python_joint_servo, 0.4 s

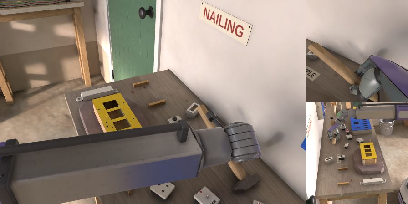R joints 12 89 285 33 -59 -17, 905 -54 58, -3 39 -92, 100 6 0, 23, tips 15 25 122, 20 63 123, 4 63 123, -12 64 119, -27 59 108. Torso joints 576. Base. Camera 481 -378 601, 37 70 -62, 90 -44 3
arm.servo_j([0.203, 1.546, 0.285, 0.572, -1.029, -0.299])
arm.gripper.move(0.023)
arm.move_thumb(0.015, 0.025, 0.122)
arm.move_index(0.020, 0.063, 0.123)
arm.move_middle(0.004, 0.063, 0.123)
arm.move_ring(-0.012, 0.064, 0.119)
arm.move_little(-0.027, 0.059, 0.108)
torso.move(0.576)
base.move(0.000, 0.000, 0.000)

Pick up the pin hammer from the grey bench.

arm.servo_j([0.261, 1.534, 0.300, 0.864, -1.137, -0.295])
arm.gripper.move(0.008)
arm.move_thumb(0.015, 0.057, 0.109)
arm.move_index(0.020, 0.044, 0.117)
arm.move_middle(0.004, 0.053, 0.119)
arm.move_ring(-0.012, 0.061, 0.118)
